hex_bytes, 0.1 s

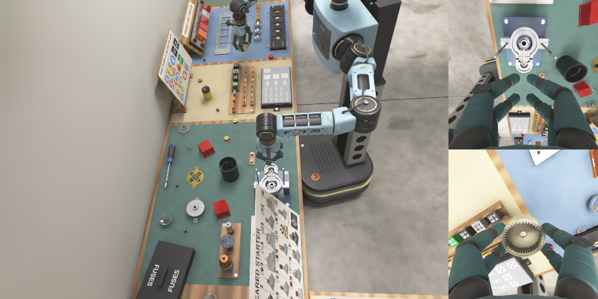R -90 1218 1581, -1 100 0, 54 1 84, 53, tips 20 -34 130, 19 35 131, -19 35 131, -19 -35 131. L -2 1111 774, 1 98 18, -100 0 7, 10, tips 18 13 131, 19 -13 131, -19 -13 131, -19 13 131. Base. Camera 2124, -13 80 59, 99 16 0

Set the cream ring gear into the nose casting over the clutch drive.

7387307C1800800800A85800800800800800800800800800800800800800800800800800800E9C800800800800800800800800800800800800800800800
